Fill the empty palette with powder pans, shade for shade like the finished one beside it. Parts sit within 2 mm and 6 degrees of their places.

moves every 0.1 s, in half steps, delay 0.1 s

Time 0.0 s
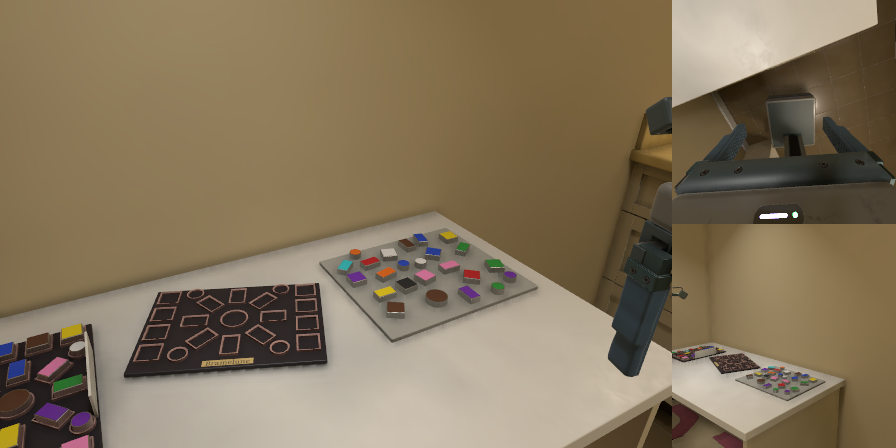C526 R566559317500600501598500521110e589450249

hold
B504500502
B513500508
B526500516
B539501524
B550501530
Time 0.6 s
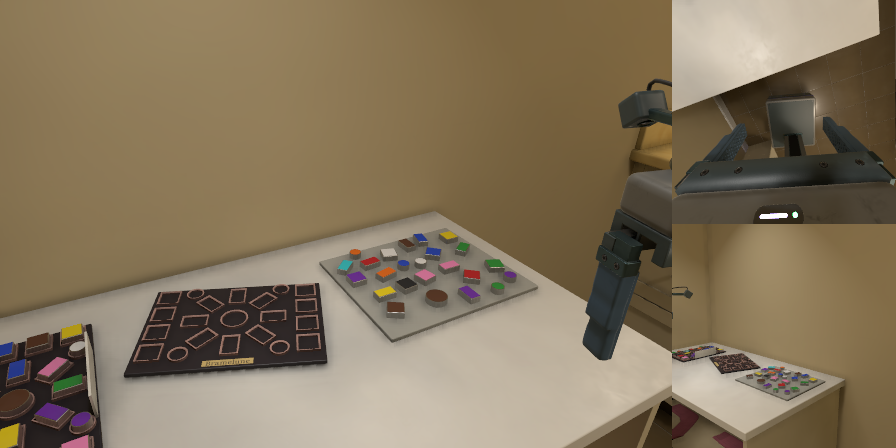C526 R561559325500600501597500524110e585450258

B558502535
B563502537
R497500500 B564502539
B563502537
B560502536
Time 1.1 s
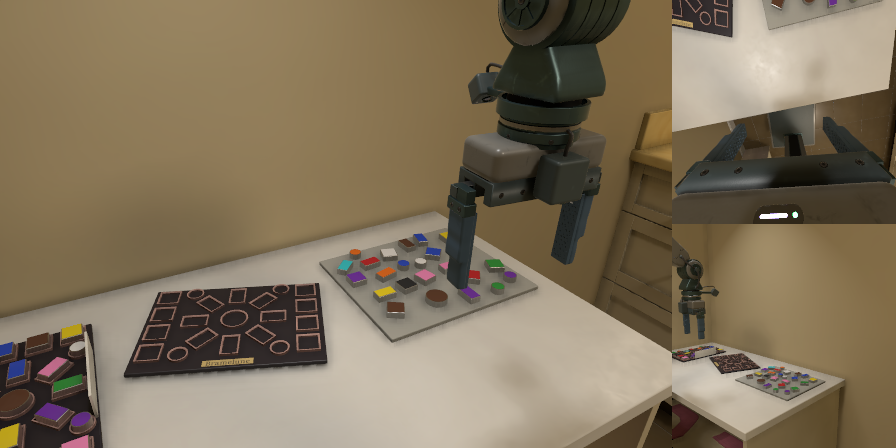C526 R537559351500600501593500537110e571450288

B554502531
B545501525
B533501519
B521501512
R504498499
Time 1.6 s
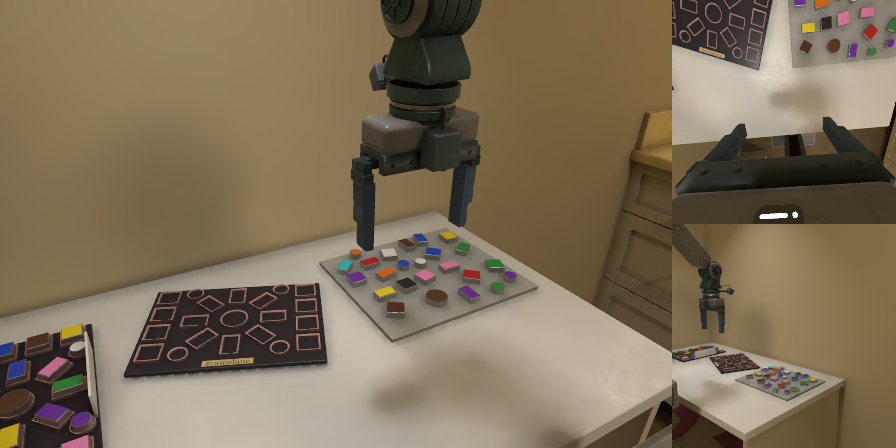C526 R520559367500600501589500546110e560450306

hold
hold
hold
R499502501
hold
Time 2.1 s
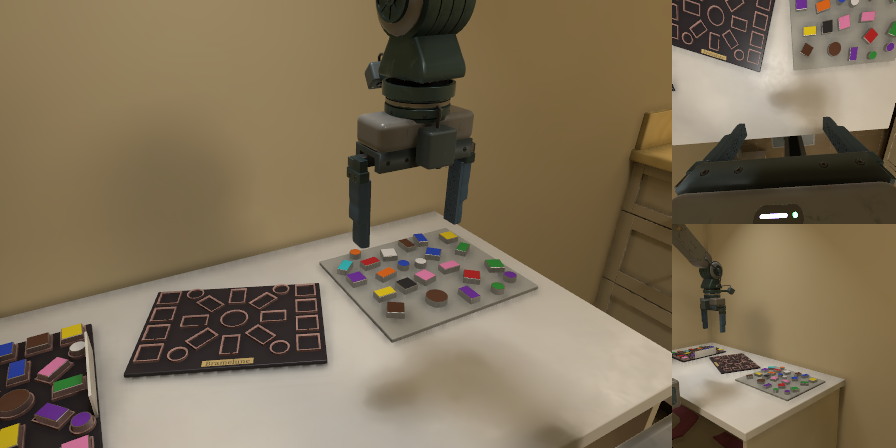C526 R520559367500600501589500545110e560450306

hold
hold
R505510517500500500460 B500500500
R512520535501500501460
R521532558501502501460
R529540572501502501465
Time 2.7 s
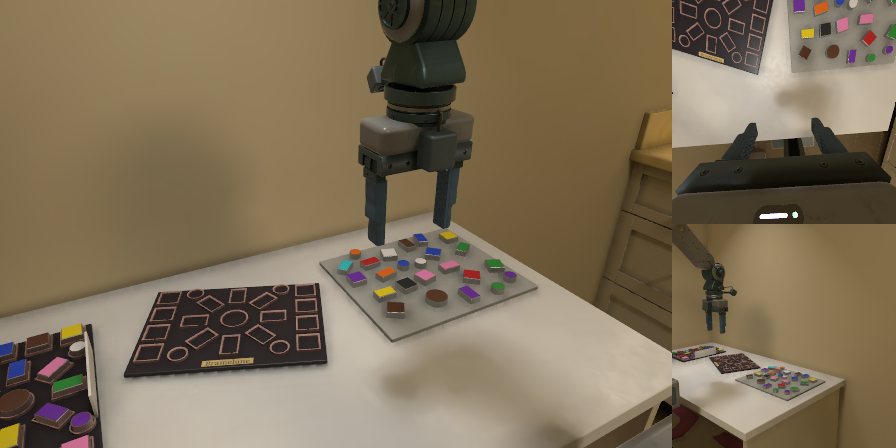C526 R522562372499600501589500545056e558451312

R532548584
R533550588
R533548588501502501500
R533546588
R533546588504502501500
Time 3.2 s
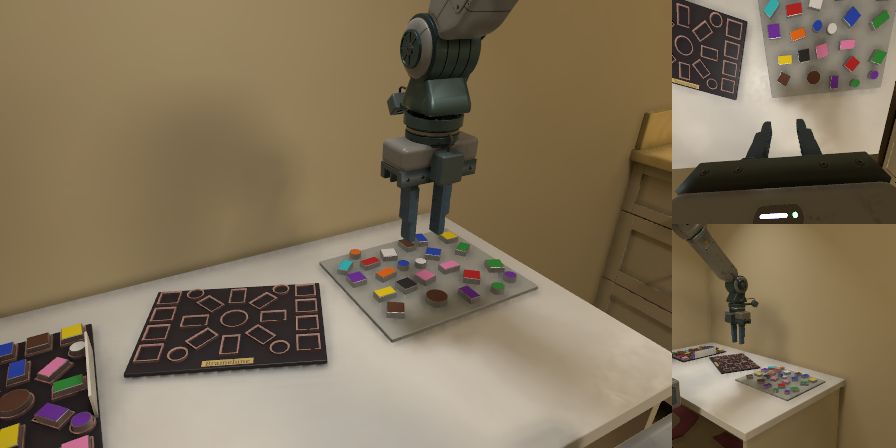C526 R531574394499600501590500544035e554459333

R533546588
R532544587
R533544588501502501500
R533542588
R533540588504502501500
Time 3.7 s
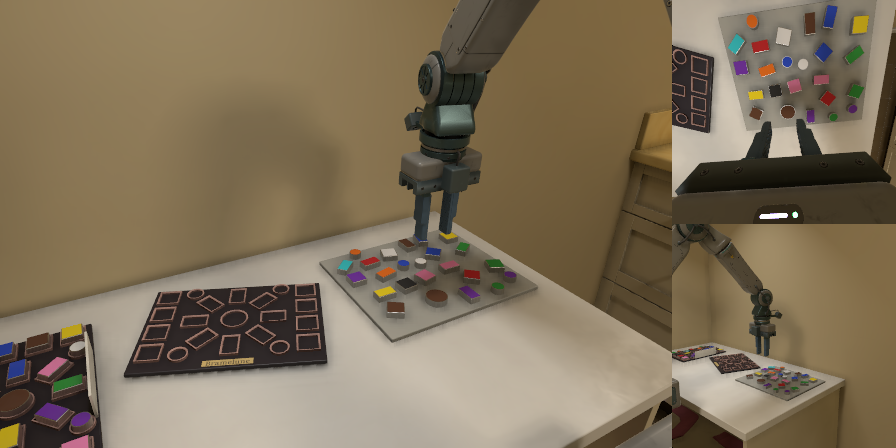C526 R540587417498600503590500543035e555472353

R533540588
R533540588
R533538588501500501500
R533538588503502503500
R533538588
